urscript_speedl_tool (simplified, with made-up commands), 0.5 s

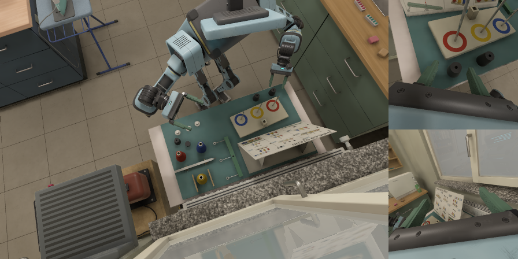R -60 825 316, 91 7 -40, -41 3 -91, 110. L 400 1200 631, -16 70 -69, -98 0 21, 62. Base. Camera 2037, -7 95 29, 100 7 0

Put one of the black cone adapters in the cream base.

right: speedl(in_tool([0.000, 0.000, 0.000, 0.00, 0.00, 0.00]), a=5)
right: rq_move(0)
left: speedl(in_tool([-0.012, 0.011, 0.024, 0.00, 0.00, 0.00]), a=5)
left: rq_move(124)
set_base([0.000, 0.000, 0.000])
